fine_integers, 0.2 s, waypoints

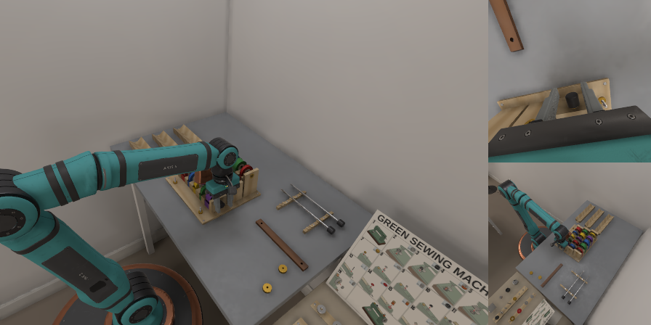R 409 124 54, 3 -8 -100, -92 -39 0, 42. Camera 246 -585 811, 24 76 -61, 96 -26 6
40927,12412,5428,25729,-17114,1091,4226

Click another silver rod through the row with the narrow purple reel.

44413,8208,6444,25720,-17105,1110,4226
